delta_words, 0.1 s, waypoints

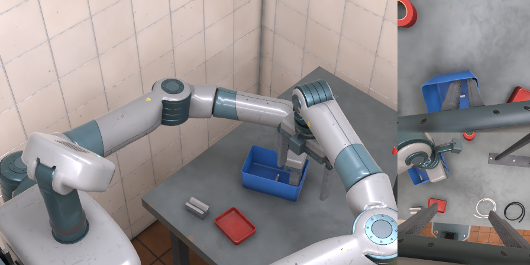R 206 1231 1006, 0 100 0, 65 0 -76, 128. L 217 1465 1163, -2 100 -6, -36 -7 -93, 16. Camera 1505, -3 73 69, 100 3 0

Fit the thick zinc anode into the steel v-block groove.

R right 0 tipaway 0 L left 1 down 10 away 1
